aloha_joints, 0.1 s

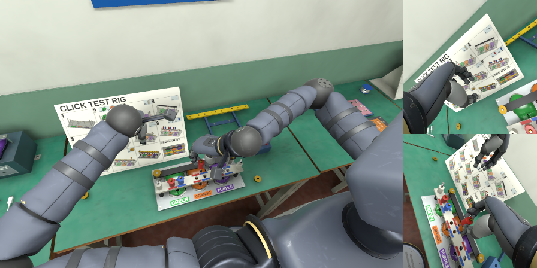R joints 93 0 -87 115 57 -82 78, 358 164 170, 1 1 -100, 77 64 1, 15, tips 15 32 124, 24 62 125, 7 62 125, -10 42 56, -22 41 51. L joints 132 79 -120 125 75 -69 48, 477 331 222, 1 1 -100, -100 0 -1, 32, tips 15 -23 124, 24 -70 125, 6 -70 126, -10 -40 66, -22 -39 59. Torso joints 640. Base. Camera 64 280 742, 57 -21 -79, -29 -96 5
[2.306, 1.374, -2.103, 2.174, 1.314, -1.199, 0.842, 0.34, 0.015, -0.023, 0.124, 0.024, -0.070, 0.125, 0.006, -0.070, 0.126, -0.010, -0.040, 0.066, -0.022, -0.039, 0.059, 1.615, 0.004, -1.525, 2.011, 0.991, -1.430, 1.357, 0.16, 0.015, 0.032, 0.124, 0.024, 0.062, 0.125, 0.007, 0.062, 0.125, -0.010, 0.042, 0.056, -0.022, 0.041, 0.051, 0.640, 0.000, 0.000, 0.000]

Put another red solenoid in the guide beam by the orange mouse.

[2.305, 1.372, -2.103, 2.175, 1.314, -1.199, 0.846, 0.34, 0.015, -0.023, 0.124, 0.024, -0.071, 0.125, 0.006, -0.070, 0.125, -0.010, -0.040, 0.066, -0.022, -0.039, 0.059, 1.581, -0.044, -1.561, 1.989, 0.934, -1.422, 1.395, 0.01, 0.016, 0.043, 0.121, 0.023, 0.055, 0.123, 0.006, 0.057, 0.123, -0.010, 0.042, 0.056, -0.021, 0.041, 0.051, 0.640, 0.000, 0.000, 0.000]
